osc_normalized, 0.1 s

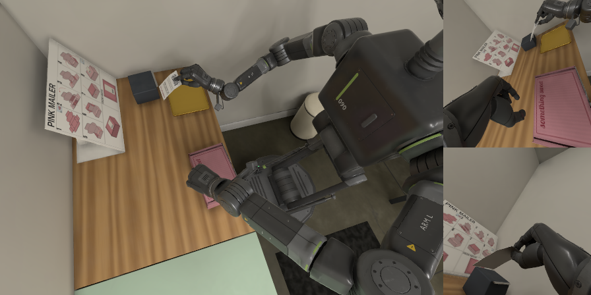R 515 -429 975, 86 -41 -31, 26 -18 95, 0, tips 16 41 124, 19 50 125, 6 45 62, -10 43 55, -22 42 51. L 523 17 969, 7 -11 -99, -54 83 -13, 14, tips 15 -27 124, 15 -67 125, 6 -44 75, -10 -40 66, -22 -39 60. Base. Camera 561 226 1665, -17 -40 -90, -96 29 6

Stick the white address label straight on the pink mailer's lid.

[-0.050, 0.155, 0.021, 0.012, 0.005, -0.011, 1.00, 0.000, 0.000, 0.000, 0.000, 0.000, 0.000, 0.000, 0.000, 0.000, 0.000, 0.000, 0.000, 0.000, 0.000, 0.000, 0.000, 0.000, 0.000, 0.000, 0.000, 0.000, 0.71, 0.000, 0.000, 0.000, 0.000, 0.000, 0.000, 0.000, 0.000, 0.000, 0.000, 0.000, 0.000, 0.000, 0.000, 0.000, 0.000, 0.000, 0.000]
